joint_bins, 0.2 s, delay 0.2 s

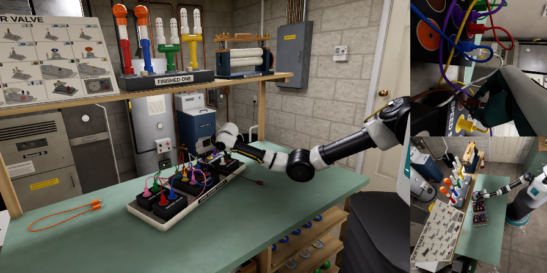R joints 47 18 64 -3 -56 -41, 682 -481 87, 22 -67 -71, 95 32 -2, 3, tips 15 33 124, 16 57 125, 7 45 64, -10 43 57, -21 41 52. Torso joints 326. Base. Camera 427 539 547, 22 -92 -32, -98 -21 -6

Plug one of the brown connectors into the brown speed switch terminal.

128 128 128 128 128 128 0 129 137 122 131 119 122 128 128 128 128 128 128 128 128 128 128 128 128 128
